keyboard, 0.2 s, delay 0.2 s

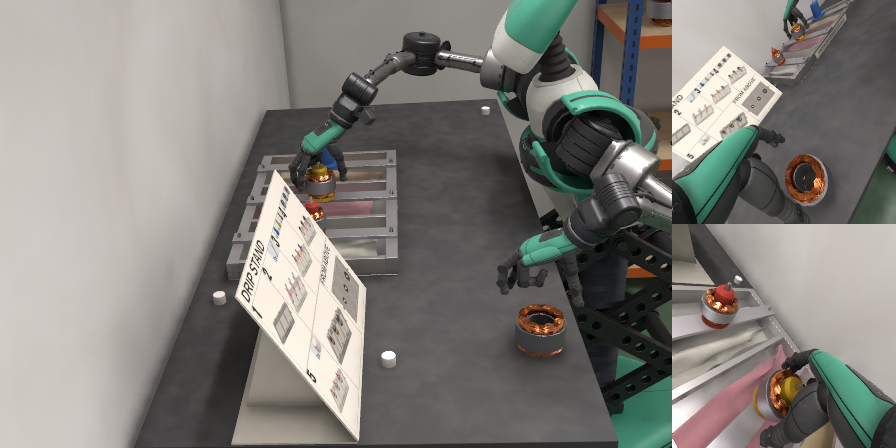R -90 754 1661, -3 100 3, -95 -2 -31, 89, tips 15 -5 124, 24 99 125, 7 99 125, -10 40 65, -21 39 58. L 285 737 1121, -1 100 0, 88 1 -48, 96, tips 15 12 123, 24 -104 125, 6 -106 125, -10 -41 66, -22 -39 60. Base. Camera 845, -3 46 89, 100 7 0

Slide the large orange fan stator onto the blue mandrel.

R> r1 L> x1
